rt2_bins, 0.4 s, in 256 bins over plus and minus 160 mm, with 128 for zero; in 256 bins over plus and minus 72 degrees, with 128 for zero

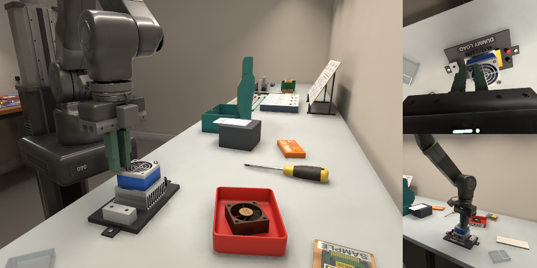R 448 -126 897, -1 0 -100, -10 99 0, 14. Camera 853 -383 1089, -60 75 -29, 78 62 -1

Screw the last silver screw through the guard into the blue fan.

0 128 128 128 128 128 218 223
